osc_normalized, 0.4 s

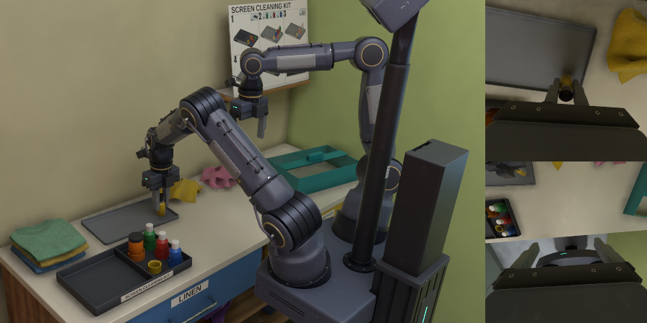R 377 27 292, 0 0 -100, 0 -100 0, 110. L 575 181 44, 0 0 -100, 1 -100 0, 25. Base. Camera -549 1070 854, 61 -68 -41, -72 -69 7

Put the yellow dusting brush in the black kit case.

[0.000, 0.000, 0.000, 0.000, 0.000, 0.000, -1.00, -0.030, 0.030, 0.187, 0.000, 0.000, 0.000, 0.65, 0.000, 0.000, 0.000]
